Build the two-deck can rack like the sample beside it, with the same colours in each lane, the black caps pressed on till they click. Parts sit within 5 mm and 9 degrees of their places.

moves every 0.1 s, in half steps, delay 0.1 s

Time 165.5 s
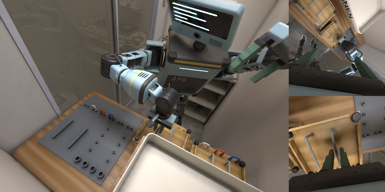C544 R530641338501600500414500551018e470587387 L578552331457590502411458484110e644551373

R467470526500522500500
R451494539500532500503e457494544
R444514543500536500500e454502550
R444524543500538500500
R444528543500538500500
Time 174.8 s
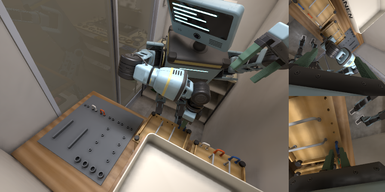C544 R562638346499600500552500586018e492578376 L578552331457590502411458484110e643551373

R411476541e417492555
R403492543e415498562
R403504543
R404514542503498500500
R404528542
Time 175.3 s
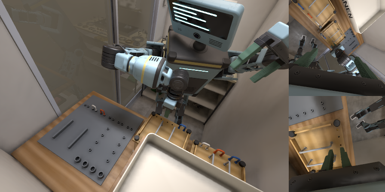C544 R540632356500600499551501586021e471577390 L578552331457590501411458484110e644551373

R406536540500498500500
R409538540
R410538542e443536585
R409540540e450534589
R410540539
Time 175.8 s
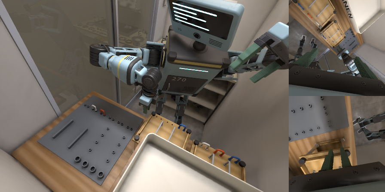C544 R515641367500600500550500587021e451587411 L578552331457590502411458484110e644551373

R410538539501498501500
R409540540501498501503
R409540540
R409538540
R409538540
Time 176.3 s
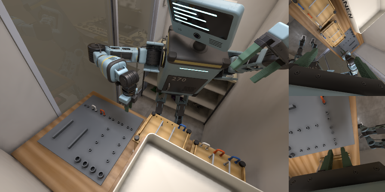C544 R490652377500600500549500587024e442599437 L578552331457590502411458484110e644551373

R410540539500498500500
R410540539
R409538540e512530577
R409538540e514528567
R414540538e514522555
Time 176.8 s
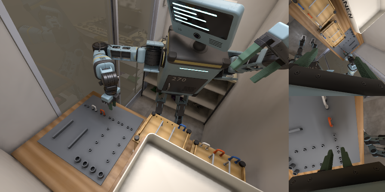C544 R466662387501600500548500588024e442608461 L578552331457590502411458484110e643551373

R424542534501498501500
R444544526
R470544512
R490536504
R499518501
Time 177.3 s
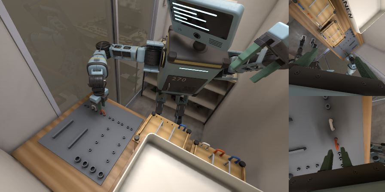C544 R449674394501600500547499588024e445611471 L578552331457590502411458484110e644551373

hold
hold
hold
R501514499499500499497
R501528499499500499492
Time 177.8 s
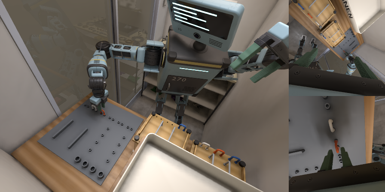C544 R449676395500600500547500588024e445611471 L578552331457590502411458484110e644551373

R500534500
R500530500e500504497
R500518500
R500506500
hold
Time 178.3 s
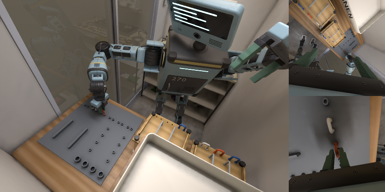C544 R449683394501600500547500588016e444611470 L578552331457590502411458484110e644551373

R500500500499500501484
hold
hold
hold
R500496500
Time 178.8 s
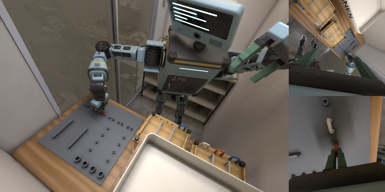C544 R449683394500600499547501588007e444611470 L578552331457590502411458484110e644551373

R503474500
R507450499
R526436489
R550434477501502499500
R570438469
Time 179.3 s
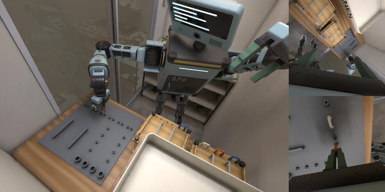C544 R453672393500600499547501588007e444611471 L578552331457590502411458484110e644551373

R581446466
R587448464
R587448464500502500500
R587450464
R587450464
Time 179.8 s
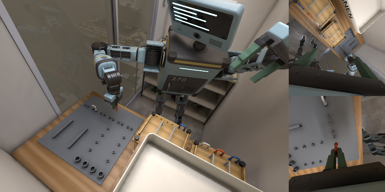C544 R475658384500600500549500587007e441606456 L578552331457590502411458484110e644551373

R586450462
R584448464e508456410 Le501500501
R586448465501502499500
R586448465
R587450464
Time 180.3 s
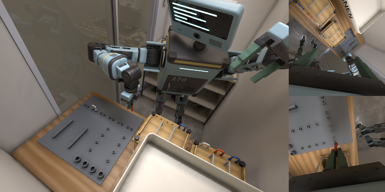C544 R498644375500600501549500587007e443596432 L578552331457590502411458484110e644551373

R586450462
R589454462e546448415
R591462462499502499500
R594472460
R597484460
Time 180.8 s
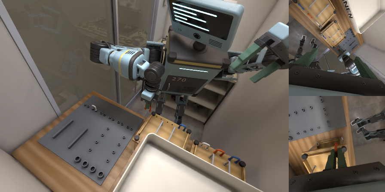C544 R521632365500600501550500586007e454583408 L578552331457590502411458484110e643551373

R597498460500502500500e575470420
R594508460e577478427
R584518464e568492438
R571530470e558506448
R543536481e536508468
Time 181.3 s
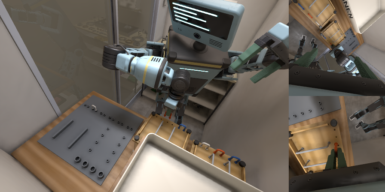C544 R546634355500600501551499586007e474576388 L578552331457590502411458484110e644551373

R517540492
R503528500
hold
hold
hold
